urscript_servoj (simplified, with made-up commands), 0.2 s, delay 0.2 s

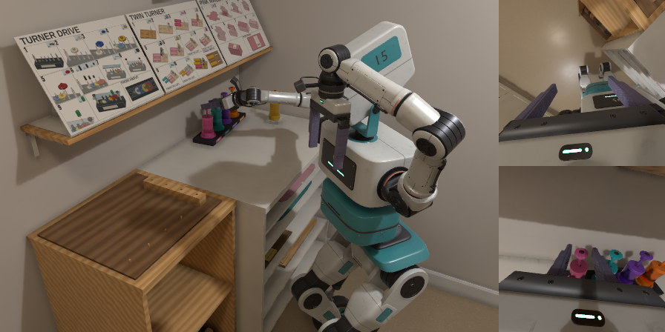R joints 92 117 -84 108 -144 50 60, 369 -779 181, 60 -73 -34, -77 -64 1, 50. L joints 162 29 -107 91 -28 110 -116, 275 133 352, 0 0 -100, 0 -100 0, 128. Torso joints 244. Base. Camera 818 1035 876, -30 -83 -48, -94 34 0
right: servoj([1.6084, 2.0481, -1.4604, 1.8910, -2.5073, 0.8666, 1.0390])
right: rq_move(156)
left: servoj([2.8207, 0.5132, -1.8660, 1.5898, -0.4825, 1.9151, -2.0320])
left: rq_move(0)
set_torso([0.244])
set_base([0.000, 0.000, 0.0000])

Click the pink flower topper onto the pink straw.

right: servoj([1.6169, 2.1103, -1.3506, 2.0110, -2.4234, 0.9776, 0.9805])
left: servoj([2.8208, 0.5143, -1.8661, 1.5915, -0.4826, 1.9142, -2.0316])
set_base([0.000, 0.000, 0.0002])
